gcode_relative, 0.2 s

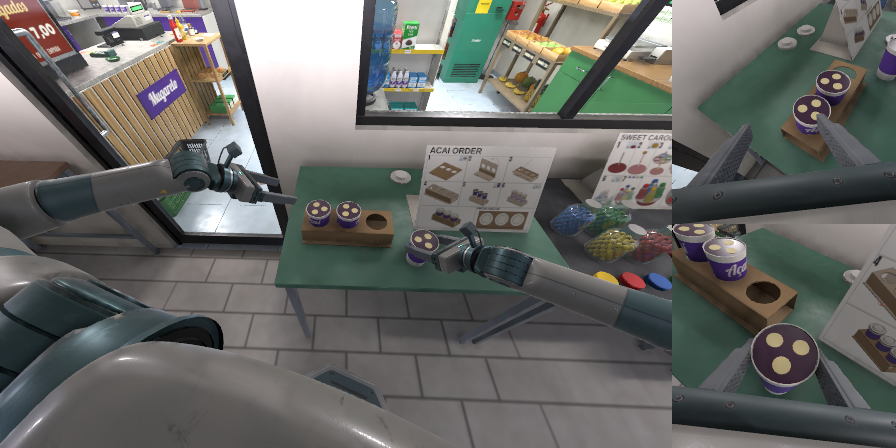R 601 -75 83, 51 57 -64, 75 -66 1, 83. L 557 372 196, 66 -39 -64, -51 -86 0, 97. Base. Head 21 50. Camera 126 29 671, 59 23 -77, 36 -93 0

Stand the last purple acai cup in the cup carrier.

T1 G91 G1 X0.9 Y2.2 Z22.5 A0.0 B0.0 C1.9 S77.0
